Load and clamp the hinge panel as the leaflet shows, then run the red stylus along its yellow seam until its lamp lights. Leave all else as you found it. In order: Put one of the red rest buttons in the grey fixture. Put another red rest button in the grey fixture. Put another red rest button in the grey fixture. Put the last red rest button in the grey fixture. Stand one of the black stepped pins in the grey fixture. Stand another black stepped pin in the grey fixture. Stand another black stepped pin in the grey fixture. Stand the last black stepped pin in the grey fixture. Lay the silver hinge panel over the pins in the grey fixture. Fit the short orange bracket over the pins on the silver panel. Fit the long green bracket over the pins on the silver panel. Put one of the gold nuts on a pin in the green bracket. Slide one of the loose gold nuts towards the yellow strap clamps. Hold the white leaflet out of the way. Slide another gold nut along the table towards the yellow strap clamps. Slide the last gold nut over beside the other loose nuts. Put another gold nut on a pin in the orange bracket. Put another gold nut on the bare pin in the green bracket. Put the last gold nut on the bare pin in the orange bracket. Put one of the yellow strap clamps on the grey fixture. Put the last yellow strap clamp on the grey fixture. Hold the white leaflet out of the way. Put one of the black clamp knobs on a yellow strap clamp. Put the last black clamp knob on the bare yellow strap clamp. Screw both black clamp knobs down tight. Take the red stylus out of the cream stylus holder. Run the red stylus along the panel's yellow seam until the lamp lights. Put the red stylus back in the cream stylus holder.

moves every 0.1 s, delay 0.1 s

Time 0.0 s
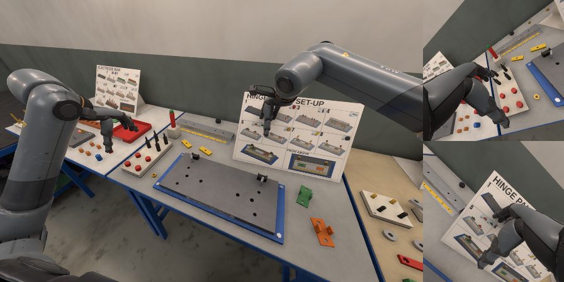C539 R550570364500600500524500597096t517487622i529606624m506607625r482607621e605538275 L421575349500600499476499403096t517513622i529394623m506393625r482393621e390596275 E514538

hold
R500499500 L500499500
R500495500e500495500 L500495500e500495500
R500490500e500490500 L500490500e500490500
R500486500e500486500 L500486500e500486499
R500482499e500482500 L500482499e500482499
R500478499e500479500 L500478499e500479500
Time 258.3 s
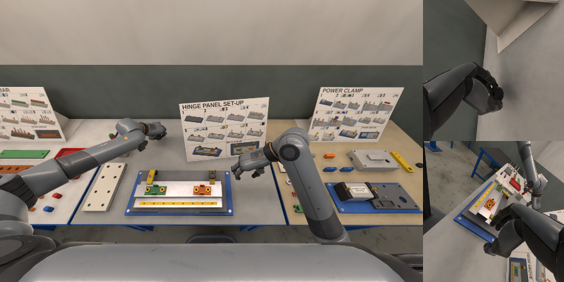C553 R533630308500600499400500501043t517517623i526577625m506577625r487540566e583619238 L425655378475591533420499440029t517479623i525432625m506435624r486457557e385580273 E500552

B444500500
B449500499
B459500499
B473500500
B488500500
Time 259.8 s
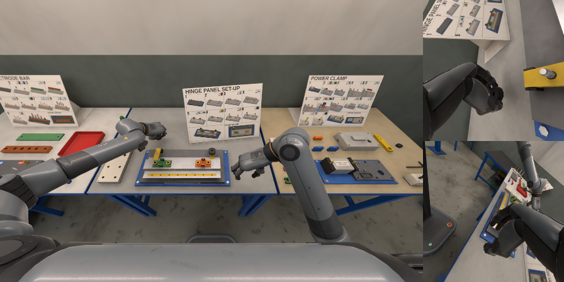C552 R533630308500600500400500501043t517517623i526577625m506577625r487540566e583620236 L425655379475591533420500440029t517479624i525432625m506435624r486457557e385580272 E500552

R500494499e500495500 L500494499e500495500
R500487500e500486500 L500486500t500487497e500486500
R500480500e500480500 L500479500e500479500
R500477500e500478501 L500476500e499477500
R500477499e500479501 L500477500e500478500
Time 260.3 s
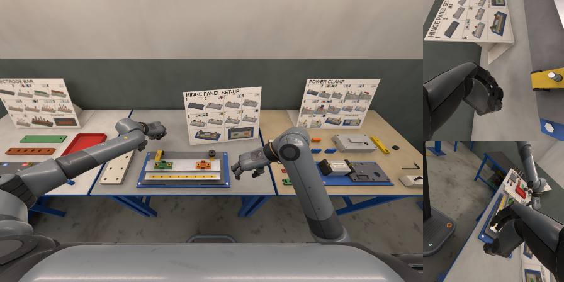C552 R533629309500600500400500502043t517517623i526577625m506577625r487540566e583621237 L425654379475591533420500440029t516479623i525432625m506435624r486457557e385581272 E500552

R500482499e500480498 L500482500e501481500
R500491500e500487498 L500491500
hold
hold
hold
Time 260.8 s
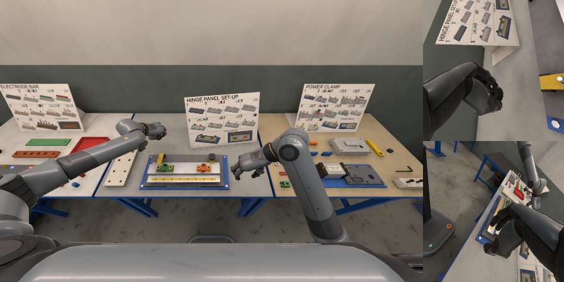C552 R533630309500600500400500501043t517517623i526577625m506577625r487540566e583619237 L425655379475591533420500440029t516479623i525432625m506435624r486457557e385580272 E500552

hold
L501496492500497500500t502487498
L503493484500493500500
L503491475499490500500
L503490470499488500500t502486497
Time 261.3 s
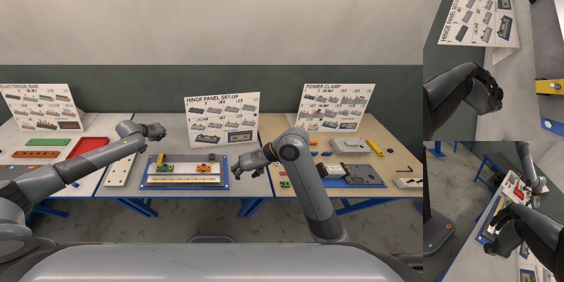C552 R533630309500600500400500501043t517517623i526577625m506577625r487540566e583620237 L425653374473591531424500435029t516479623i525432625m506435624r486457557e384581269 E500552

L504494467500487500500t502484497i499509498
L505499466500487500500t503482496i499510498m500506498
L505501469500487501500t503481496m500507498
L504500473500487501500i499511497
L503500479500489501500t502482496
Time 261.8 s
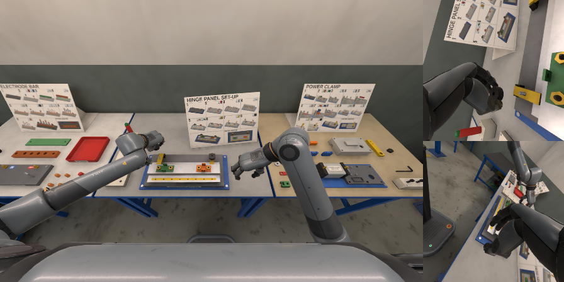C552 R533630309500600500400500501043t517517623i526577625m506577625r487540566e583620237 L427651357466591524442499419028t517478623i525432625m506435624r486457557e381586255 E500552

L502500485500493501500
L501500493500497500500
L500500498500499500500t501488498i499508498m500504499
hold
hold
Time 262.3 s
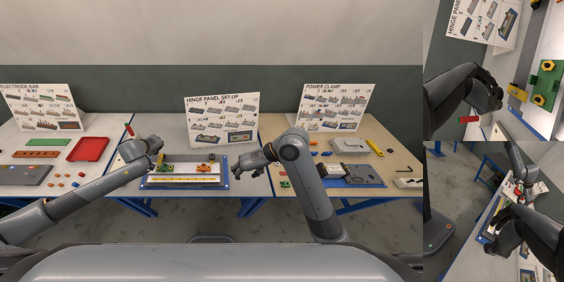C552 R533630309500600500400500501043t517517623i526577625m506577625r487540566e583620237 L427651352463591521450499414029t517478624i525432625m506435625r486457557e381589250 E500552

L505506496499500499500t501487497m500505498
L508513493
L507515493499500499500
L505514496
L502514498
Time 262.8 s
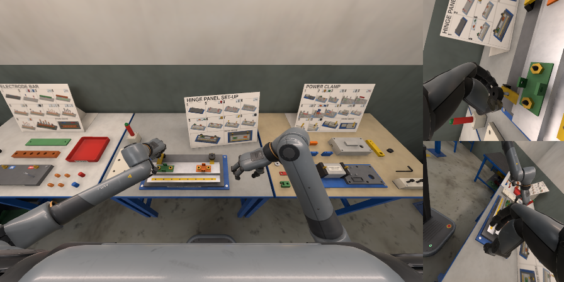C552 R533630309500600500400500501043t517517623i526577625m506577625r487540566e583620237 L430656349464591519450499414029t517479623i525432625m506435625r486457557e383592249 E500552

L501513499
L500508500
Lt501487497
Lt502485497i499509498
Lt501487498i499508498
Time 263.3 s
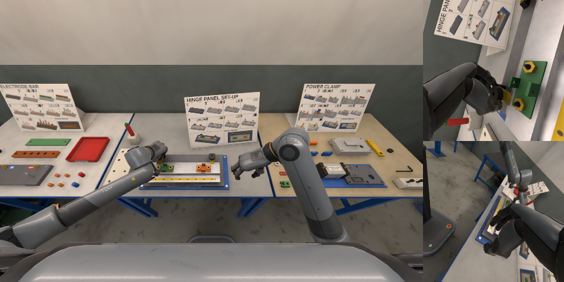C552 R533630309500600500400500501043t517517623i526577625m506577625r487540566e583620237 L430660349465591520450499414029t517478623i525432625m506435625r486457557e385595248 E500552

Lt502485497i499510498m500506498
Re517492502 Lt502483496i499511497m500507497
Re534483505 Lt502482496
Re539478506 L500501499500500500500
Re537475507
Re536472508
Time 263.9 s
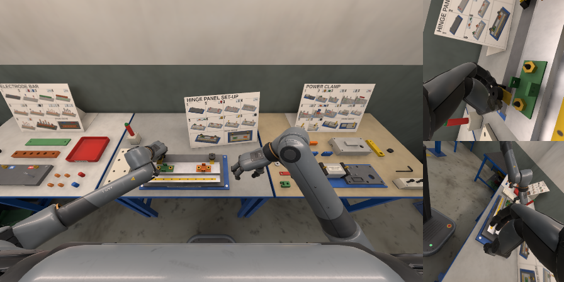C552 R533630309501600500400501501043t517517623i526577625m506577625r487540566e594614239 L430660349465591520450499414028t517478623i525432625m506435624r486457557e384595248 E500552

Re534469509
Re531468510
Re528466510
Re525465511
Re522463512
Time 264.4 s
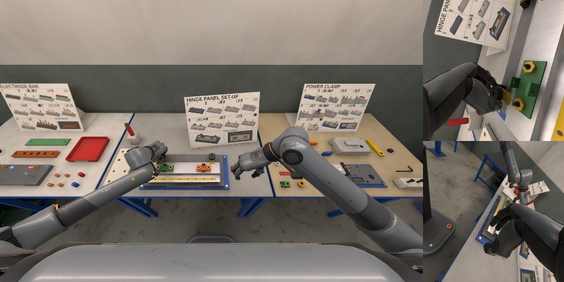C552 R533630309501600500400501501043t517517623i526577625m506577625r487540566e612597244 L430660349465591520450499414028t517478623i525432625m506435624r486457557e384595248 E500552

Re517469510
hold
hold
hold
R495500505500494500500 L500500499t502486497i499509498m500506498
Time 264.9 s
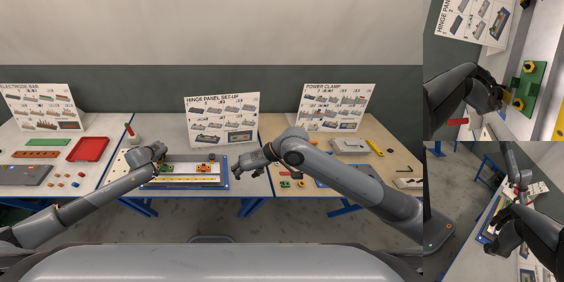C552 R533630309501600500400501501043t517517623i526577625m506577625r487540566e619585248 L430660349465591520450499414028t516478623i525432625m506435624r486457557e385595248 E500552

R490500512500488500500 Lt501495499i500503499m500502499
R485499519500483500500 L500500500t500501500i500499500m500500499
R482499521500479501500 Lt500501500m500499500
R481499521500476501500 Lt500502500i500499500m500498500
R482500521500475500500 L500498500t500502500i500498500m500498500
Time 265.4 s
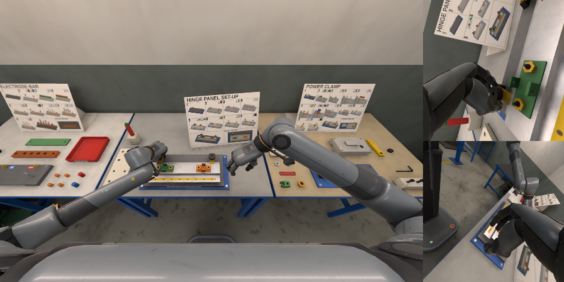C552 R527630315500600500403500478043t517517623i526577625m506577625r487540566e612589262 L430660349465592520450499414031t516479623i526430625m506433624r486457557e384595248 E500552

R483500520500475500500 L500490500t500505500i501494500m500494500r500500501
R483499519500475500500 L499483500501498499500t500505500i501493500m500490500r500501505
R479499524501478500500 L499484499502489496500t500502500m500492500r500503506
R473501531501480501500 L500490498504480492500i500498500m500496500r500502507
R472509532500479501500 L500493499505473490500r500501505e516523488
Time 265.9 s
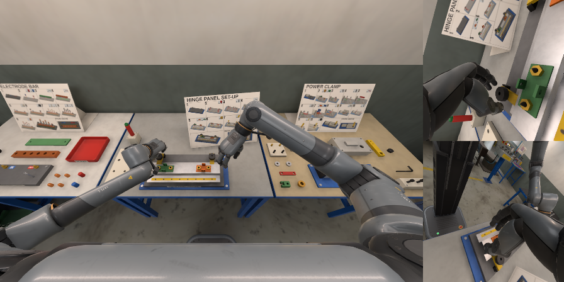C552 R517630327500600500422500437043t517517623i526577625m506577625r487540566e596590284 L430655349466592518456501410044t516484623i526423625m506424625r487459561e384594247 E500552

R474517529500478500500 L499494499506470489500r500500504e520525489
R478523526501477500500 L498495498505469489500
R481526523501476500500 L499496497504468490500
R481529521501476500500 L500497498503468491500
R481531521501478500500 L500498498502467492500
